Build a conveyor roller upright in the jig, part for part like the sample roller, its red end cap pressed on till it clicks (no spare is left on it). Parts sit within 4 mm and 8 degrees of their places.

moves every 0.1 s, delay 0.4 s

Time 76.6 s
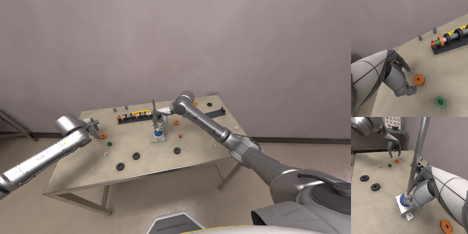C546 R477635359477591465416500555008t516533634i517567636m507549568r489546560e576619312 L386648360508600504548500412031t513482634i516416635m506453580r489457571e362596251

Ri500499500m500501504r500499504 L506511501
Rm500500502 L507515502
Rm500500502 L507516503t501498500i500501500
Rm500500502 L505512501t501494500i500505500
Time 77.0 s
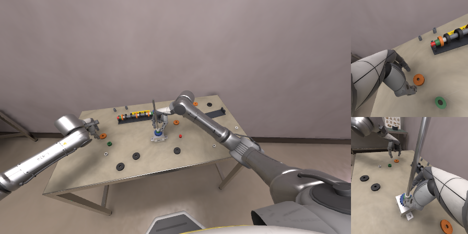C546 R477635359477591465416500555015t515529634i517572635m507547575r489545568e576619313 L387649360508600504548500412031t513482634i516416635m506453580r489457571e362596252

Rm500500502 L502506500501500501500t502491500i500508500
Lt502489500i500511500
L501500499t502491500i500511500
Lt500501500i500501500
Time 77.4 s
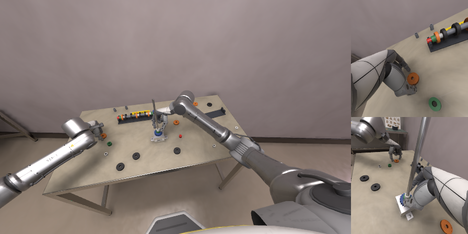C546 R477635359477591465416500555014t515529634i517572635m507547578r489544571e576619312 L389656361508600504548499412030t513481634i516417635m506453580r489457571e365600253

Lt500497499i501505499m500500499r500499499
R502499501 Lt500493498i501509497m500500496r500500497
R504497504 Lt500490498i501511498
R507494509 L501498499t501488498i501512498m500500497r500500497
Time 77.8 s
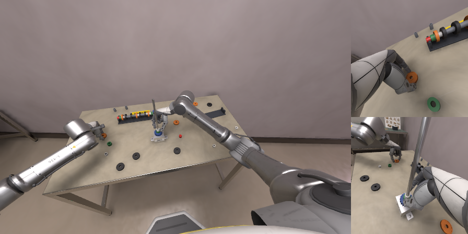C546 R477635359477591465416500555014t515529634i517572635m507547580r489544571e576619313 L389656361507600505548501412020t514474634i516423636m507453580r489457571e365602253

R514491518 L500493499t501489498i501511498m500500497r500500497
R522490525500502500500t500499500i500501500 L501484499500501500500t500489498m500500497r500500497
R533493522500506499500 L506472499500503500500t500489498m500500497r500499497
R543499514501511498500 L514464499500506500500t500489498m500500497r500499497
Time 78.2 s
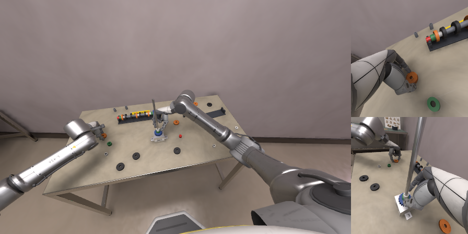C546 R478635361477591465416500555014t515529634i517572635m507547580r489544571e576619313 L389656361507600505548501412020t514475634i517424635m507453576r489457569e365602253

R550503506502515496500 L527462499500511500500t500489498m500500497r500499497
R553505502501517495500 L537462501500515500500t500489498m500500497r500499497e496481516
R554506501501518495500 L541464502499517500500t500489498m500499497
R555508501501518495500 L542464503499517500500t500489498r500499498
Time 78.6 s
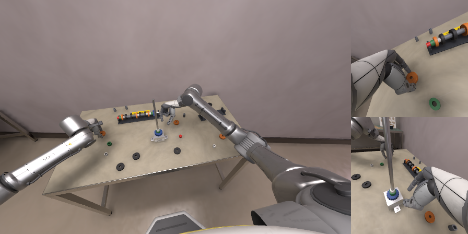C546 R489632370476591466420501560015t515528634i517573635m507547580r489544571e581614315 L391648361508600505545501411020t514475634i516424635m507453573r489456565e364599253

R554508501501518495500 L542464503500517499500t500489498r500499499
R554507501501518495500 L542463502500517499500t500489498m500499499r500499499
R554507500501518495500e522505474 L542464502500516500500t500489498
R554507500502518495500 L542464502500516500500t500489498
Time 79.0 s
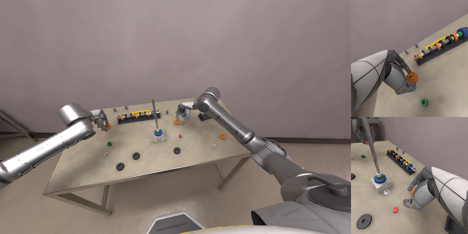C546 R512635372474593475438504579016t515528634i517573635m507547580r489544571e596617306 L406633362508600503524501403020t514475634i516424635m507452569r489455561e361591258

R554508501501518494500 L542464502499517499500t500489498
R553507501501518494500 L542464502499517499500t500489498
R553507501501519495500 L541463502500517499500t500489498
R552507501501518495500 L541463502500516499500t500488498
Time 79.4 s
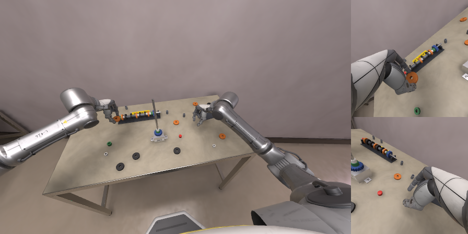C546 R535638373475595484463506593016t515528634i517573635m507547580r489544571e608618294 L424617363508600501499501400021t514475634i516424635m507451568r489454560e363585268

R553507501502518494500 L541464502500516500500t500488498
R553507501502519494500 L541464502500517500500t500489498e519477530
R553508501501519495500 L540464502500516499500t500489498e521477529
R553508502501518495500 L537466500500514499500t500489497e521479526
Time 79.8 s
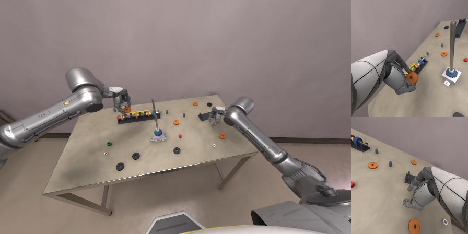C546 R559641374478597492490506599016t515528634i517573635m507547580r489544571e617619283 L442601364508600498474501403021t514475634i516424635m507451568r489454560e368577280

R552507501501518494500 L529473497500510499500t500489497
R550506501501518494500 L520480495500505499500t500489498
R540505501501515495500 L512487494500502500500t500489498
R528504500501510496500 L506492494t500489498
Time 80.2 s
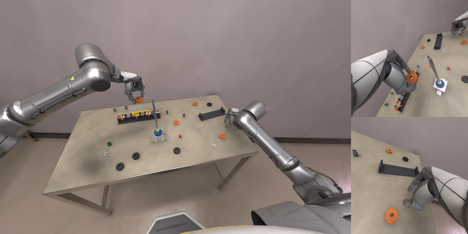C546 R582645375484599499518504598016t515528634i517573635m507547580r489544571e621619274 L460586365508600496452500412021t514475634i516424635m507451568r489454560e376567293

R514502499501505498500 L503496496500500499500t500488498
Lt500489498
Lt500489498
Lt500489498
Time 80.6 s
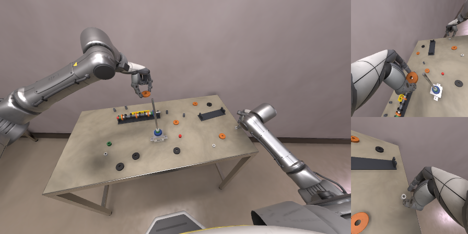C546 R602647377491600503541501591016t515528634i517573635m507547580r489544571e623619269 L468579364507600495445500416021t514475634i516424635m507451568r489454560e381562299

Lt500489498
Lt500489498
Lt500488498
Lt500488498
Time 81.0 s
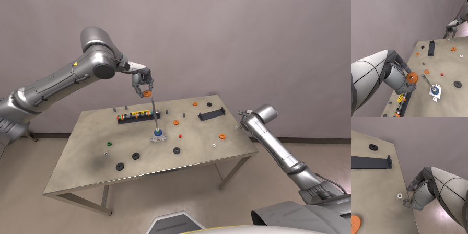C546 R605648377492600504543500590016t515528634i517573635m507547580r489544571e623619268 L469578363508600495445500416021t514475634i516424635m507451568r489454560e381561300

R498499499 L498499498t500489497
R497499499 L497499498t500489497
R498498499 Lt500489497
Lt500489498
Lt500489498
Lt500489498
L500499498t500489498
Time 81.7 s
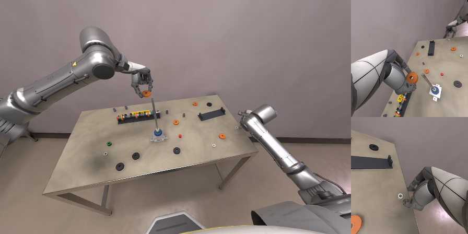C546 R604648377492600504543500590016t515528634i517573635m507547580r489544571e623619268 L468578363508600495445500416021t514475634i516424635m507451568r489454560e381561299

L503499495t500489498
L508500492t500489498
L513500490t500488498
L514500489t499488498
L511500491t499489498
L506500494t499489498
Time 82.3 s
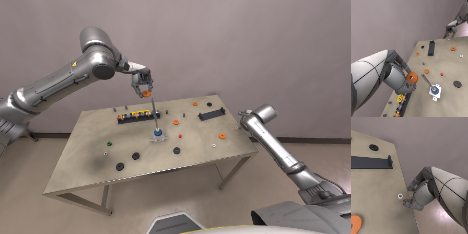C546 R604648377492600504543500590016t515528634i517573635m507547580r489544571e623619268 L469578362508600495445500416021t514475634i516424635m507451568r489454560e381562299

L502502496t499489498
L500504498t499489498
L499507499t499488497
L499511499499500498500t499488497
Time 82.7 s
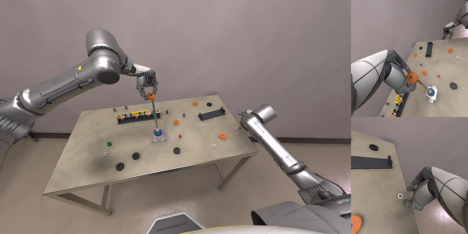C546 R604648377492600504543500590016t515528634i517573635m507547580r489544571e623619268 L474578359508600496445500416021t514475634i516424635m507451568r489454560e384562301

L498517499497500495500t499488497
L497522500494500491500t499489498
L496526501492500487500t499489498
L496530501491500486500t499489498
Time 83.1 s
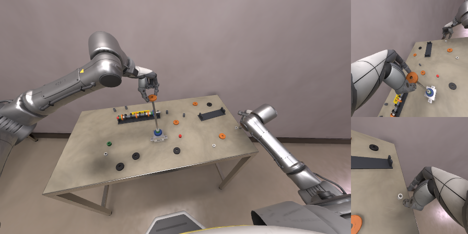C546 R604648377492600504543500590016t515528634i517573635m507547580r489544571e623619269 L475581358508600495445500416021t514475634i516424635m507451568r489454560e384564301

L496533500491500486500t499488498
L497536500493500489500t499488498
L498542500497500494500t499488498
L499546499499500497500t499489497
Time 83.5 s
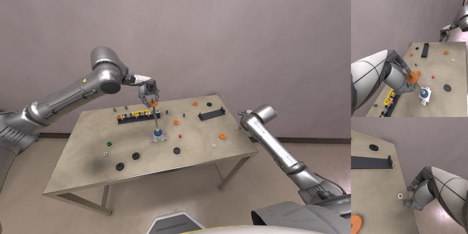C546 R604648377492600504543500590016t515528634i517573635m507547580r489544571e623619269 L475590358520597487445500416021t514475634i516424635m507451568r489454560e382573297

L499548498t499489497
L499547498t499489497
L499543499t499489498
L499533499t500494499i501506499
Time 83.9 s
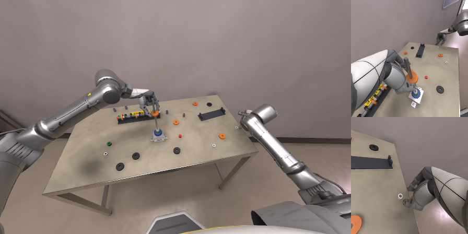C546 R604648377492600504543500590016t515528634i517573635m507547580r489544571e623619269 L475604359534591477445500417021t514475634i516424635m507451568r489454560e381586291

L499520498t500499500i500501500
L499509498t500501500i500499500
hold
Lt500501500i500499500
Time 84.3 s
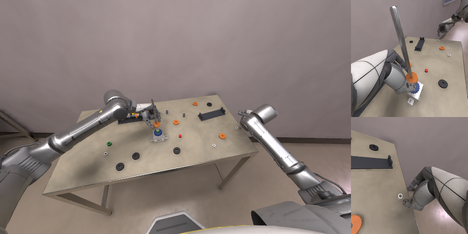C546 R604648377492600504543500590016t515528634i517573635m507547580r489544571e623619269 L475627359536590477445500417021t514474634i516424635m507451568r489454560e383597286

Lt500501500i500499500
Lt499505500i500496500
Lt499505500i500495500m500501505r500502505
Lm500502508r500503507
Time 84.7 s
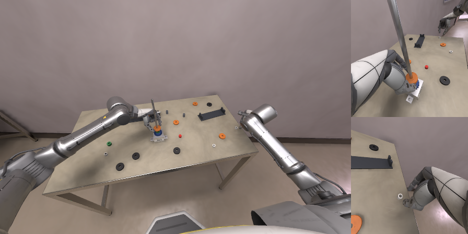C546 R604648377492600504543500590016t515528634i517573635m507547580r489544571e623619269 L475632358536591477445501417023t514476634i516422636m507451568r489454560e384600284

Lm500501509r500502508
Lm500500506r500501506
R498502500 Lm500500505
R495508501 Lr500500502
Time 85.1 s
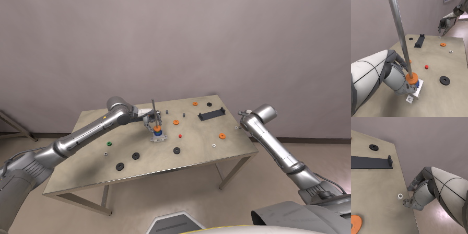C546 R604648377492600504543500590016t515528634i517573635m507547580r489544571e623619269 L475632358536591477445501416029t513480634i516418636m507452570r489455563e384600284

R493513502
R492516502
R494514501 Lr500500501
R497509500
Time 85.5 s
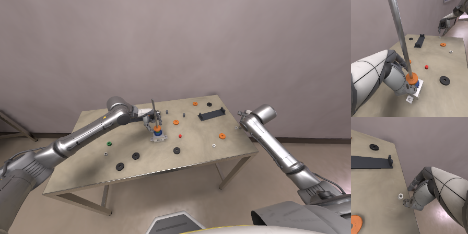C546 R604649377492600504543500590016t515528634i517573635m507547580r489544571e623620269 L475632359536591477445501416030t513481634i516417636m507453579r489457570e384600284

R498504499500500500500
hold
hold
Rt500502500i499499500 L496497502
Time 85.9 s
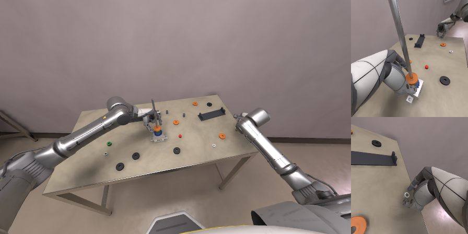C546 R601655378492600504543500590016t515528634i517573635m507547580r489544571e620622269 L475632358536591477445501416030t513482634i516417636m507453580r489457571e384600284

R500498499t501505500i500496500 L491495505
R500493499 L482492510
R499485498t501505500i500495500 L475489513501499501500t500501500i500499500
R493475497500497500500t501504500i500496500 L476486505502498503500
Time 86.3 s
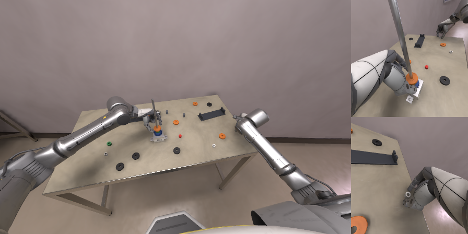C546 R601656378492600504543500590015t515528634i517573635m507547580r489544571e619623269 L475632359536591477445501417030t513482634i516417636m507453580r489457571e384600284

R485468496500494500500t500504500i500496500 L479484492503496506500
R472468496500490499500t501504500i501495500e506489514 L486482477505494510500
R459470496500486499500t501504500i501495500 L491480466506492512500
R453472495499484500500t500499500i500499500 L494480461507492513500
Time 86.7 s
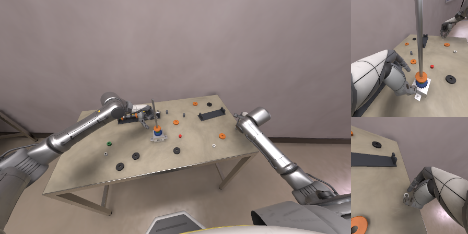C546 R601652378492600504543500590008t516534634i516568635m507547580r489544571e620622269 L467629363535591478446501416031t513482634i516416636m507453580r489457571e381596284

R452473496499483501500t501506498i501494498m500500499 L496482461506492513500
R452473496499483501500t500501500i500499500m500500501 L504489464505493511500
R452473496500483501500t500502500i500498500 L515498468503496508500
R452474496500483501500t500505498i501494498m500500498r500500498 L528509472501498505500
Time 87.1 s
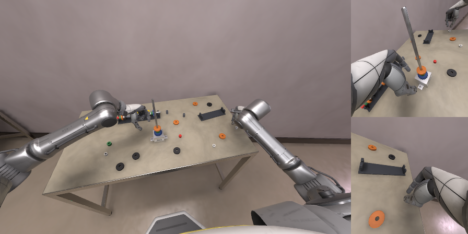C546 R587639376492600503527499596000t517539634i517563636m507547580r489544571e622618274 L460621353522597489455500411032t513482634i516416636m507453580r489457571e374592279

R452473496500484500500t501514495i502486494m500500496r500500497 L538517476
R451473496500484500500t500498501i500502501m499500500r500500501 L542520478
R451473495499483501500t499499501i499502501m500499501r500500501 L542520478
R452472495499483501500i500501501m500500499r500500499 L541520478
